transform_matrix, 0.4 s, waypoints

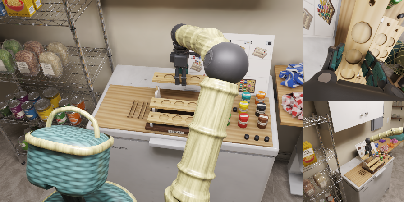R 821 -219 186, 2 1 -100, -99 11 -1, 57. Camera -277 -271 1077, 72 14 -68, 11 -99 -8
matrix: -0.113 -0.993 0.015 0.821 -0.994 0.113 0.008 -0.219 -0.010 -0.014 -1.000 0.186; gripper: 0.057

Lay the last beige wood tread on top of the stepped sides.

matrix: -0.113 -0.994 0.007 0.792 -0.994 0.113 0.009 -0.216 -0.009 -0.006 -1.000 0.174; gripper: 0.050
